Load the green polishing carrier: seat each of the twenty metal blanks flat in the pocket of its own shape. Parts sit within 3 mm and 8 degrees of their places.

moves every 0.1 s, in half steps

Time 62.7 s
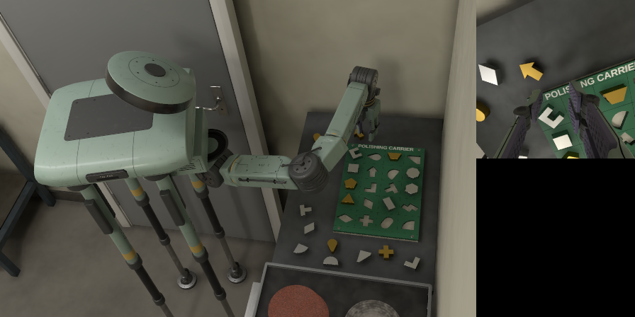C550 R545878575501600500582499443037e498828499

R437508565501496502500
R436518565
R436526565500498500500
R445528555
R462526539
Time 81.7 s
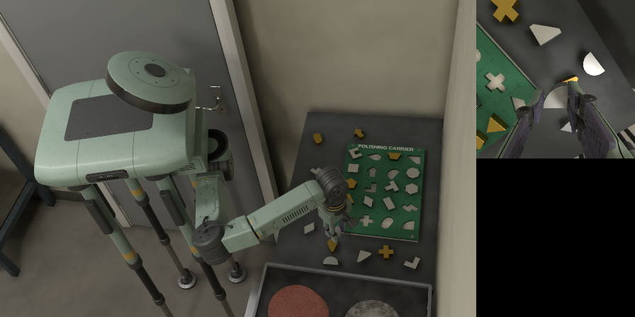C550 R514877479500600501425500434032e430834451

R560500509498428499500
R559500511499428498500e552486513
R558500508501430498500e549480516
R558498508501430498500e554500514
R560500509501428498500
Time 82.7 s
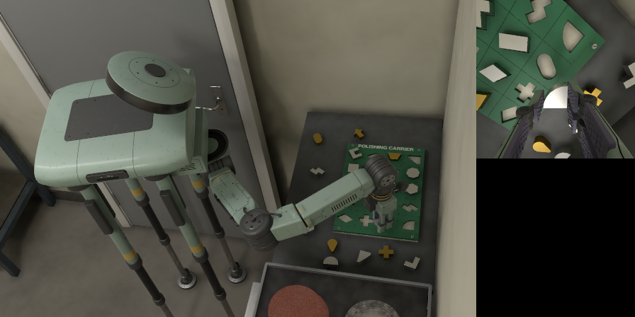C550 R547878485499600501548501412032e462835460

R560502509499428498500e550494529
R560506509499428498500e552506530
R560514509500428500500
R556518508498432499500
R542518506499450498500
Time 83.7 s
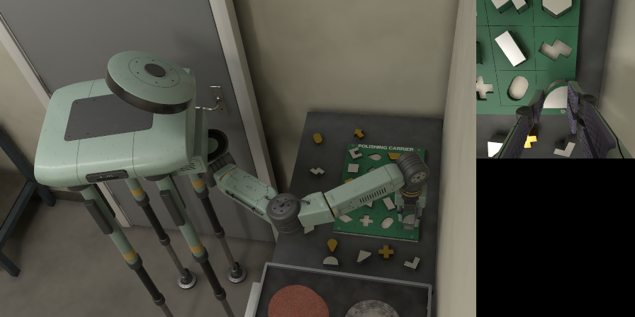C550 R567882488500600500597500477032e480838471

R500508500
R498516499
R498520499
R500516500
R500514500
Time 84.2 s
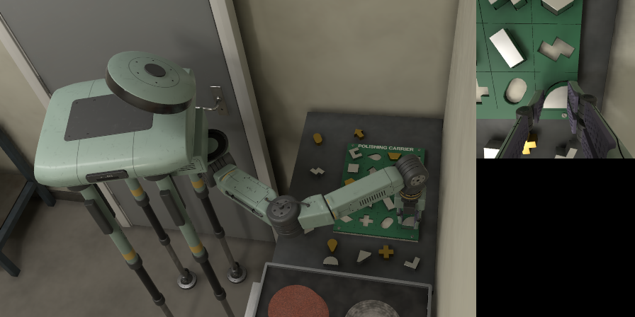C550 R567886488500600500597500477032e479840471

R500510500
R500508500
R500504500500500500510
R500502500500500500508
hold
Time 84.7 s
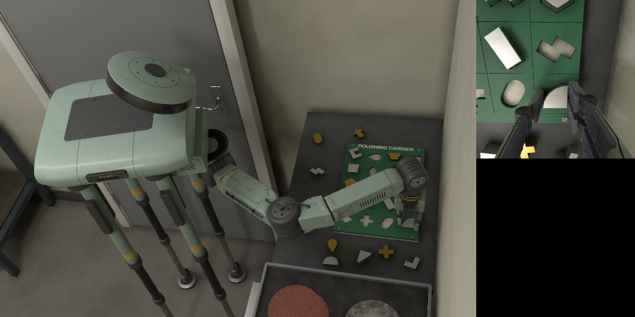C550 R567888488500600500597500477037e479841470

hold
R500498500
R500484500
R499470498500502500504
R498462487500504500500
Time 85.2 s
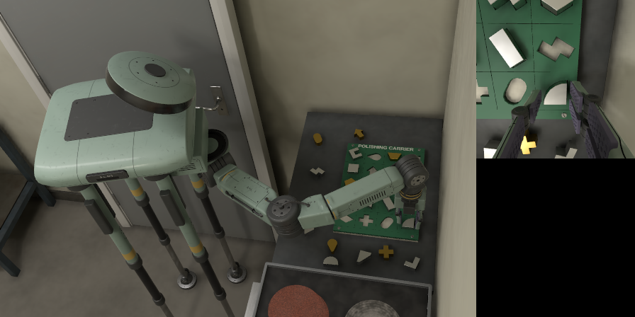C550 R567885488500600500597500476040e479839471

R498464472500508500500
R496472449500514500500
R491480429500518500500
R490492420500520500500
R492502421499520502500
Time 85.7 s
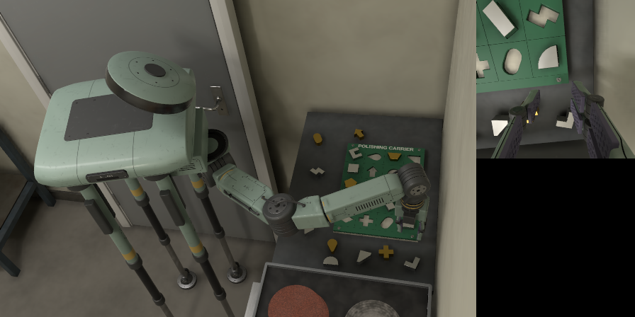C550 R565878473500600501593500463044e477836470

R492516421499520502500
R491526423498520499500
R492532440498516499500
R497530462498510499500
R499518483
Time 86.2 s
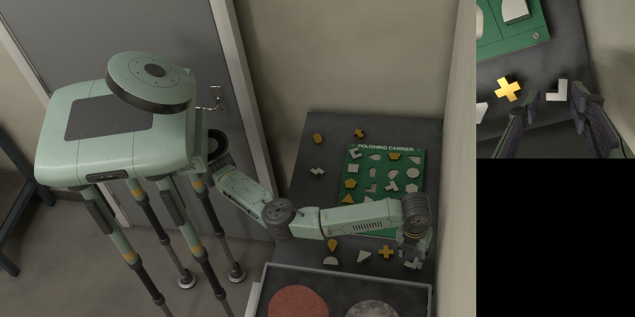C550 R564884455500600500586500449044e476839468

hold
hold
hold
R499510502
R499518504
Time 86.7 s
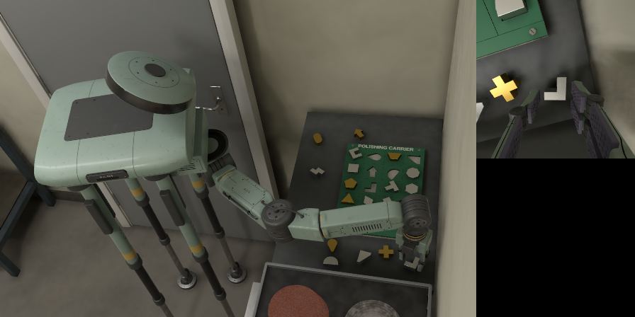C550 R563886455500600500586500449044e475840467

R499520502
R500516500
R500512500
R500506500
hold
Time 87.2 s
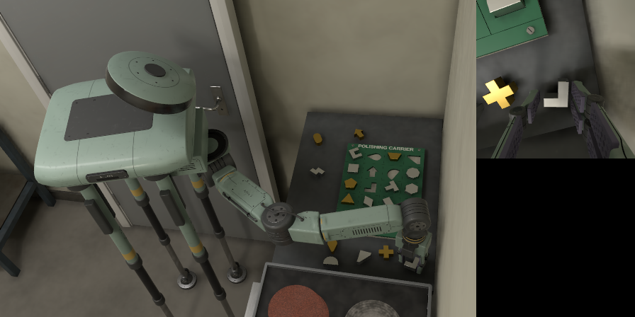C550 R563890455500600500586500449044e475842466

R500500500500500500485
hold
hold
hold
hold
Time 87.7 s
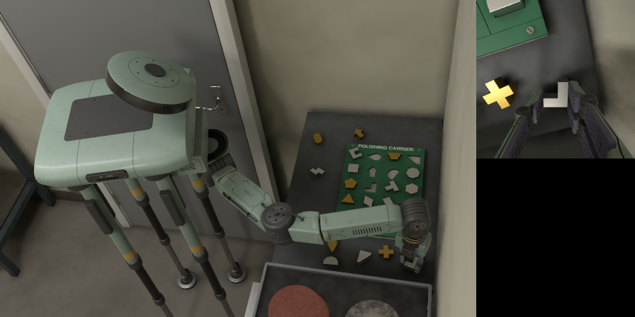C550 R563890455500600500586500449034e475842466

hold
R500498500500500500494
R500484500
R499468502
R496458515500498500500
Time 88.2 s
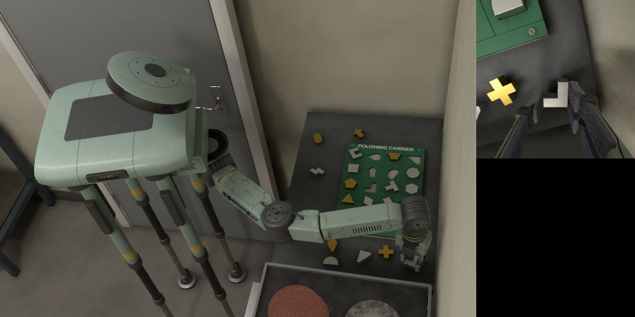C550 R563886455500600500586500449033e475840467

R491456533500496500500
R483462560500492500500
R476472585502490501500
R475484595502490501500
R474494597501488502500
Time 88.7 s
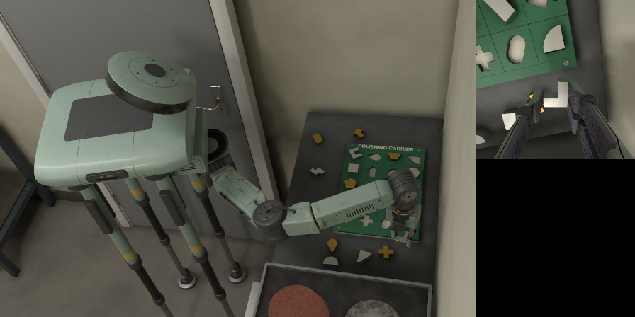C550 R558878473501600499589499455033e470835465

R474498597501488502500
R474500597502488501500
R474500597502488501500
R475500595502488501500
R474504599502488501500
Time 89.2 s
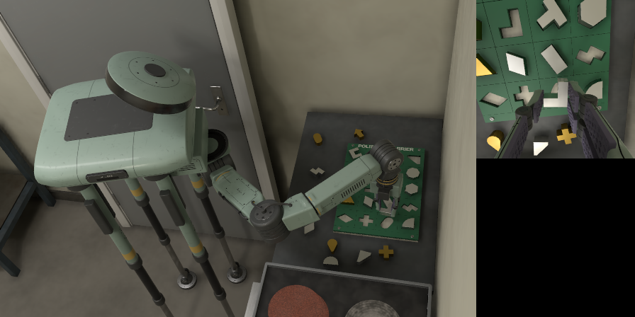C550 R551877499501600499594499466033e469834464

R474508597502490501500
R475514595501490502500
R475518593501488502500
R482518570502490501500e520512510
R489516545e515514506
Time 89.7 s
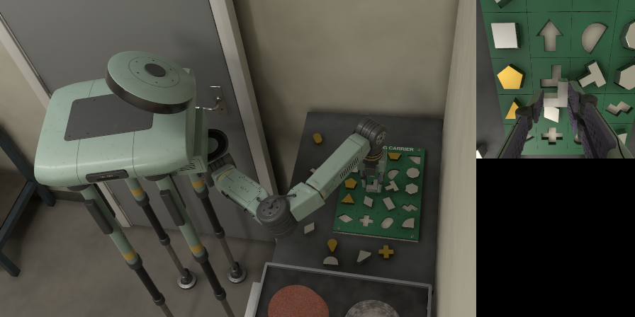C550 R544881523500600500597500476033e474834468

R496508520500498500500
R498502506
hold
hold
R500510500502502501500
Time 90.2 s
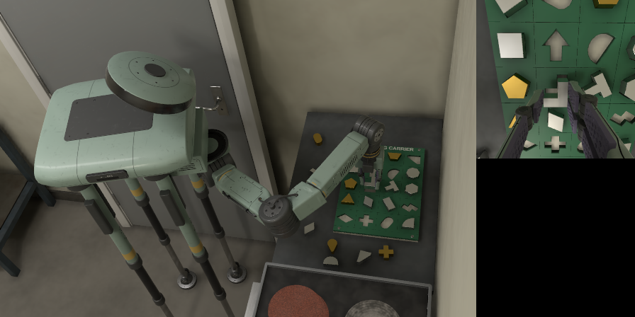C550 R543882525500600500597500477033e475835468

R500518500502504501500
R500520500
R500516500
R500514500
R500510500
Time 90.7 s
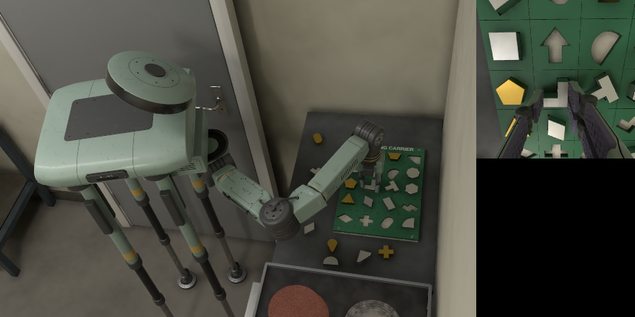C550 R543887526500600501597500475033e475838468

R500506500
R500504500500500500510
R500502500500500500508
hold
hold
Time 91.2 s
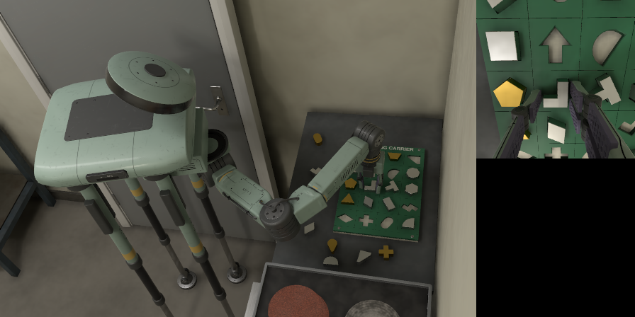C550 R543888526500600500597500475041e475838467

R500498500
R500484500
R498470499
R486464492
R470464481500496500500
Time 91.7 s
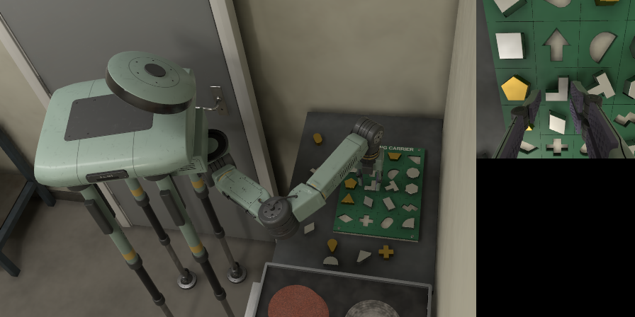C550 R542883525500600501597500475041e473835467

R447470466500494500500
R427478456500492500500
R419488449500490500500
R417494449499490502500e409492461
R417498449499492502500e403478470
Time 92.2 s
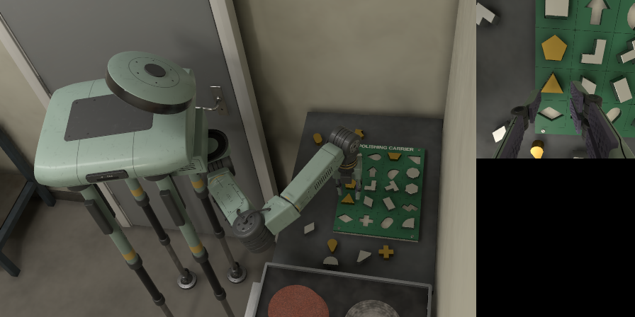C550 R523877513501600500598499483041e454834457

R417502449499492502500e402492472
R417508449499490502500
R419514449499490502500e402520478
R417520449499490502500e389502489
R420526452501492502500e391502496
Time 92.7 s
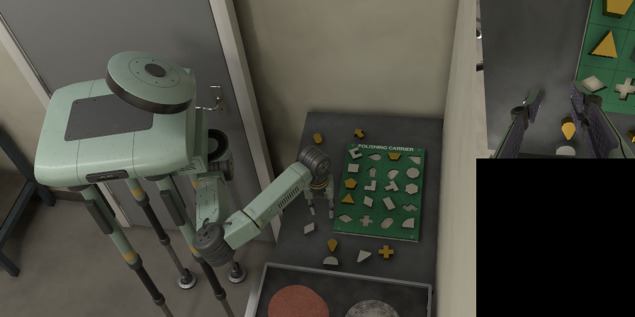C550 R501880499501600500600499491041e426834450

R438528463501494502500
R463524477499496502500
R482516489
hold
hold
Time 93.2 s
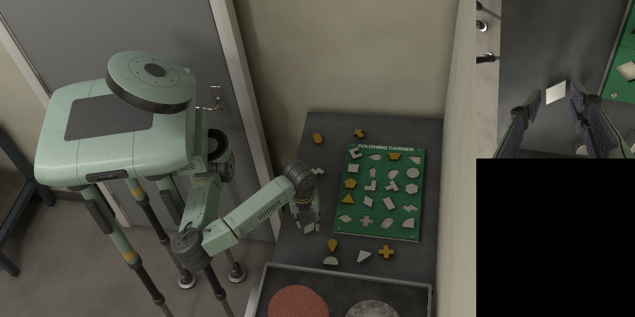C550 R491885493500600500600500495041e413838450

R500500500
R500502500
R501510498
R501518496
R501520498
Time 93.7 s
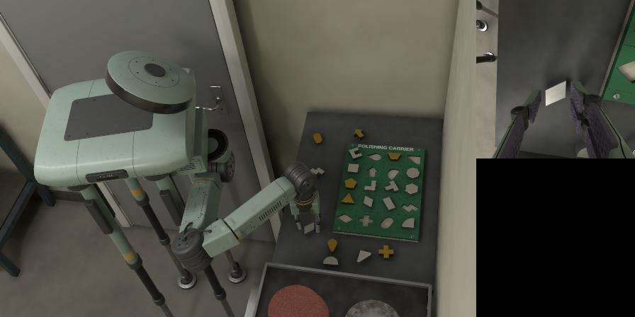C550 R491887492500600500600500494041e413839450

R500516500
R500510500
R500506500500500500485
hold
hold
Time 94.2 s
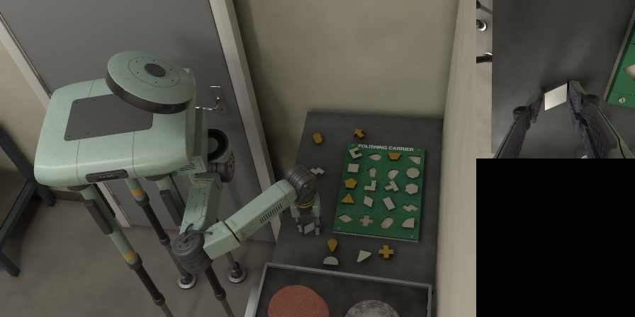C550 R491890492500600500600500494034e413840449

R500500500
R500500500500500500493
hold
R500498500
R500484500
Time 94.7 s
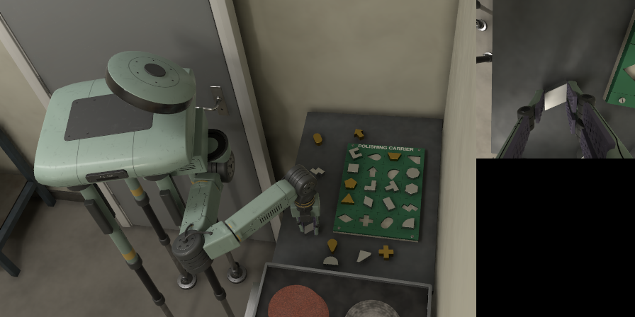C550 R491890492500600500600500494029e413840449

R502468501500502500500
R510458503500510500500
R520456504500522500500
R534464506500540500500
R549474510500556500500
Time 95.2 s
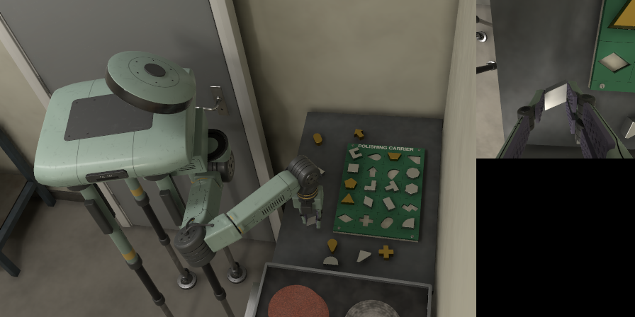C550 R496880493500600500597500477029e417832451

R554484514500564500500
R555494512501564498500
R557502512501564498500e550484508
R555508512501564498500e555500505
R555514512500564500500e554496507
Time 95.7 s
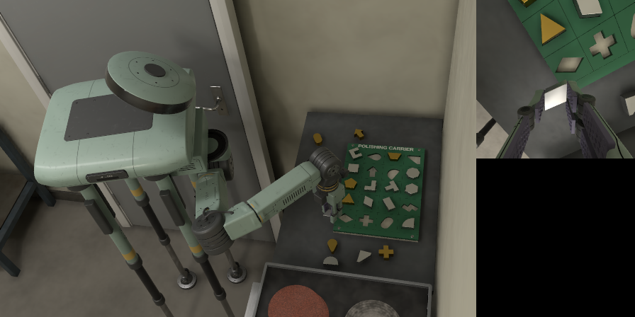C550 R511878497499600500566501425029e432825454

R553516511498560499500e552502507
R541518510499548498500e542522500
R525516507501532498500e526522497
R512508503501514498500
hold
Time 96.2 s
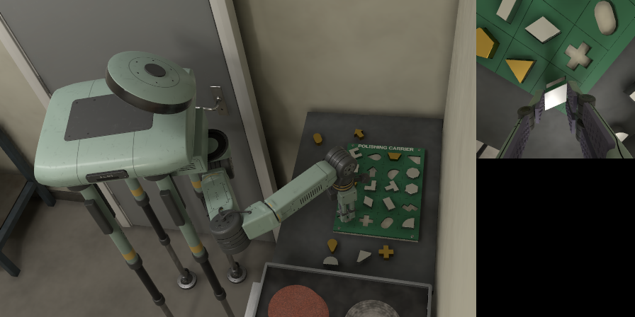C550 R520882499500600500534500406029e442827455

hold
hold
R498508499
R498516499
R500520500
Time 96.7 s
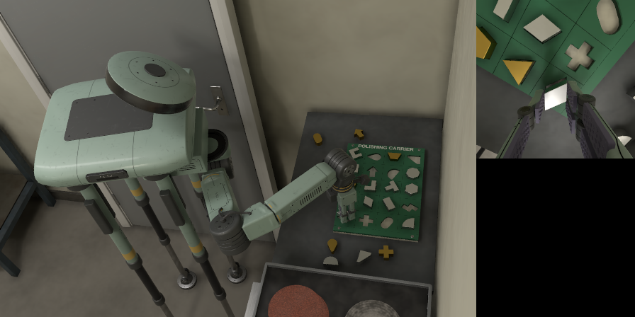C550 R520885499500600500534500406029e442828455

R500516500
R499512502
R500510500
R500508500
R500506500500500500510
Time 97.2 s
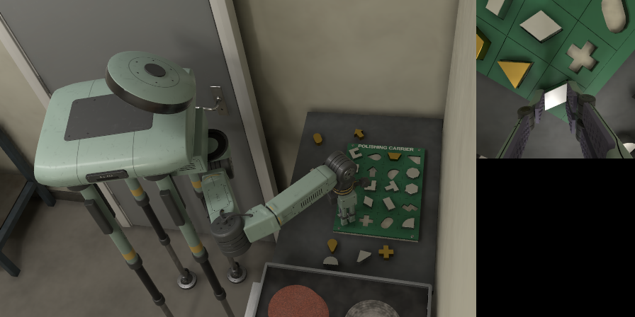C550 R520888499500600500534500406029e442830454

R500502500500500500508
hold
hold
R500498500
R500484500
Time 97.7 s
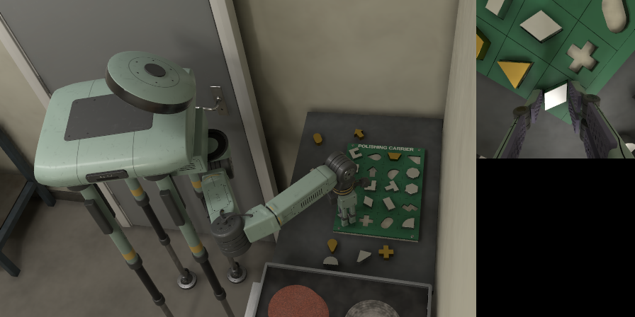C550 R520887499500600500534500406038e442830454

R499470498
R493460488500490500500
R485460473500476500503
R473470450500458500500
R461482433500440500500
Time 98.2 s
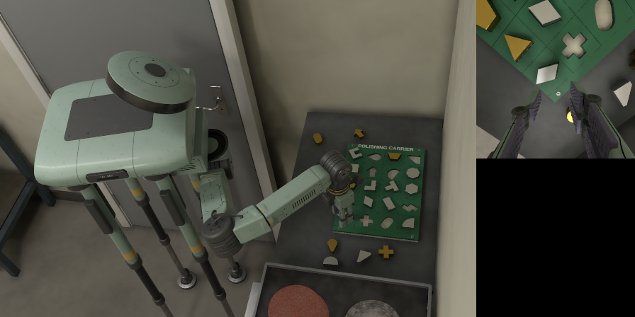C550 R516878491501600500556500417041e436829453

R457504425500434500500
R460522428499436502500
R468534445499450502500e457526492
R480536463498466501500e463498500
R490522485498484499500e480490503
